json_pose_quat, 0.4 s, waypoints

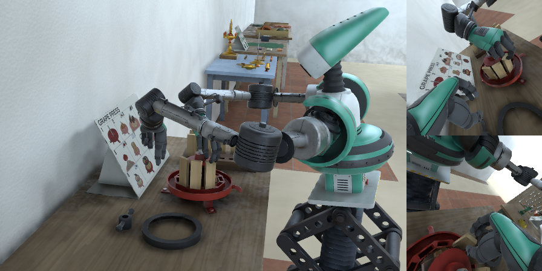R 397 154 171, -8 4 -100, -81 58 8, 29, tips 15 26 125, 23 69 126, 5 70 126, -10 40 66, -21 39 60. L 487 327 207, 0 0 -100, -42 91 0, 30, tips 15 -24 124, 24 -70 125, 6 -69 125, -10 -40 67, -22 -39 60. Base. Camera -130 1407 697, 38 -87 -32, -91 -42 4
{"right": {"position": [0.397, 0.154, 0.171], "rotation": [0.025, 0.455, -0.890, -0.034], "gripper": 0.029, "thumb": [0.015, 0.026, 0.125], "index": [0.023, 0.069, 0.126], "middle": [0.005, 0.070, 0.126], "ring": [-0.010, 0.040, 0.066], "little": [-0.021, 0.039, 0.060]}, "left": {"position": [0.487, 0.327, 0.207], "rotation": [0.001, 0.217, -0.976, 0.000], "gripper": 0.030, "thumb": [0.015, -0.024, 0.124], "index": [0.024, -0.070, 0.125], "middle": [0.006, -0.069, 0.125], "ring": [-0.010, -0.040, 0.067], "little": [-0.022, -0.039, 0.060]}, "base": [0.000, 0.000, 0.000]}

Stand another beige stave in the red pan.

{"right": {"position": [0.405, 0.072, 0.216], "rotation": [0.021, 0.364, -0.931, -0.031], "thumb": [0.015, 0.025, 0.125], "index": [0.024, 0.068, 0.125], "middle": [0.006, 0.069, 0.125], "ring": [-0.010, 0.041, 0.066], "little": [-0.021, 0.039, 0.059]}, "left": {"position": [0.524, 0.180, 0.196], "rotation": [-0.003, 0.197, -0.980, 0.002], "ring": [-0.010, -0.041, 0.066], "little": [-0.021, -0.039, 0.060]}}
